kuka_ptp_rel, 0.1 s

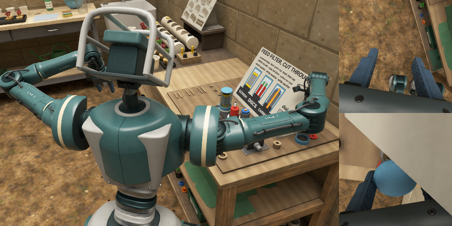R joints 102 71 -107 59 -84 87 -65, 457 -600 105, 0 -1 -100, 80 -60 0, 56. L joints 118 69 -95 126 -87 90 57, 406 272 235, 34 0 -94, 0 -100 0, 51. Torso joints 333. Base. Camera -613 -270 834, 81 20 -55, 22 -98 -4

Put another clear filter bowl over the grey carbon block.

R: PTP_REL {A1 1.58, A2 0.05, A3 0.64, A4 0.16, A5 -0.66, A6 2.08, A7 0.13}
R: GRIP(48.6)
